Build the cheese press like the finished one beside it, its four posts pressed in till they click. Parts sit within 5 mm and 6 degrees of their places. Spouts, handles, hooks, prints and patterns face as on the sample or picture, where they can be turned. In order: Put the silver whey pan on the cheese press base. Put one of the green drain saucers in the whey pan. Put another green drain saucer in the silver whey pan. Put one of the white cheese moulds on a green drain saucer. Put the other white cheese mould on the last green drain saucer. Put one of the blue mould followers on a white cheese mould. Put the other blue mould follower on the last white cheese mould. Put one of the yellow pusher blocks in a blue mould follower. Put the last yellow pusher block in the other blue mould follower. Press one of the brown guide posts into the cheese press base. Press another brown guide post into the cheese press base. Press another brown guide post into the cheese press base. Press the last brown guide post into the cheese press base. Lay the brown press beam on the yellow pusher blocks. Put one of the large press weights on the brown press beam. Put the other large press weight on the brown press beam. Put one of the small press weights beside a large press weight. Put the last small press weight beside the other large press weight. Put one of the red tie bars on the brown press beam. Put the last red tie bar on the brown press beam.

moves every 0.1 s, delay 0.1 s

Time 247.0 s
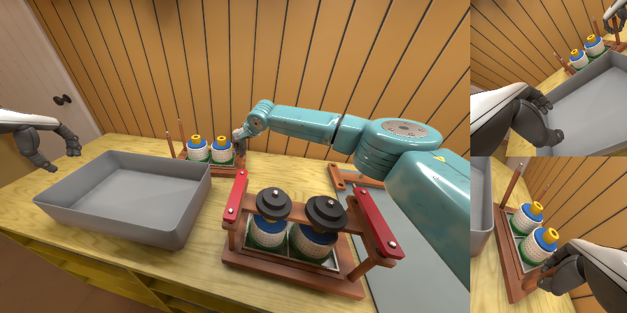C536 R504591382502600504455497589008t516533625i521557625m504554625e569540310 L397557325500600501501501400044t515482624i521423625m504423625e369525235 E492536

R500498500t500502500i500499500m500499500
Rt500499500i500501500m500501500
Rt500499500i500501500m500501500
R500499500t500498500i500502500m500502500
R500492500t500498500i500503500m500503500
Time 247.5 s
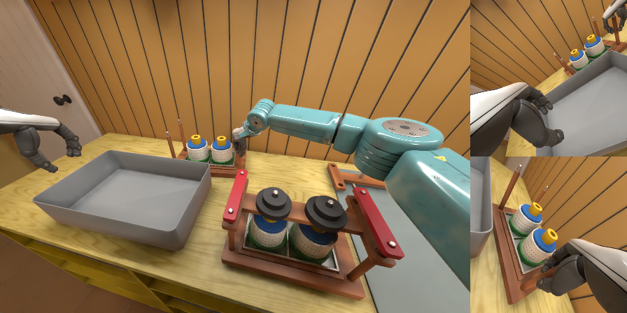C536 R504591382502600505455496589011t516531625i521558625m504556626e569540310 L397557325500600501501501400044t515482624i521423625m504423625e369525235 E492536

R500481500t500495500i500506500m500507500
R500468499t500494500i500508500m500511500
R502458499t499496500e499478497
R507453499500501500500e501473496
R516457498500502500500t499500500
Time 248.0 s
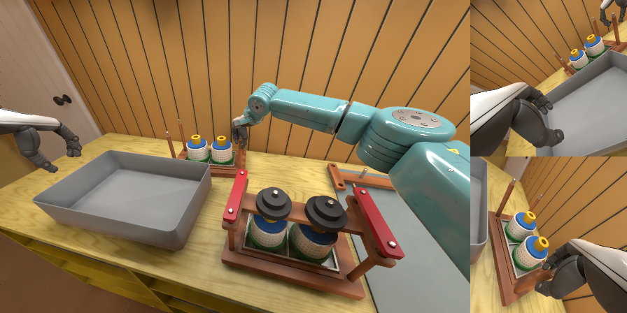C536 R504578382502600505455496589026t516525625i521567625m504566626e568534309 L397558326500600501501501400044t515482624i521423625m504423625e369525235 E492536

R532479496500504500500
R547501494499507500500
R555514493499508500500
R555516493499508501500t500500499i500501500m500501499
R554515493499508501500t500494499i500507500m500507499e542507483
